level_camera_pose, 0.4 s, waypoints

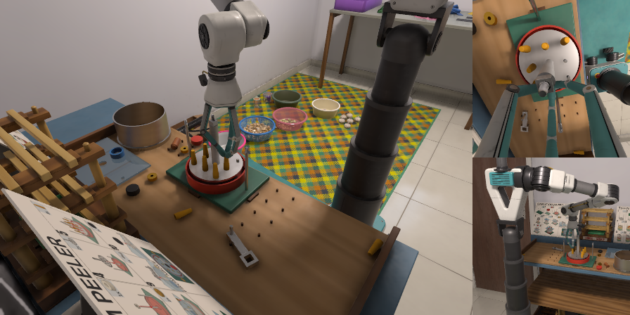R -35 446 612, 0 100 0, 99 0 13, 0, tips 0 -3 199, 6 5 200, -6 5 199. Base. Camera 567, -1 60 80, 100 2 0
R491612403500600500599500513000t500500500i500500500m500500500 B500500500

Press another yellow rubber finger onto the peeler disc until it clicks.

R490609399494600498598507519021t500485500i509504500m491504500
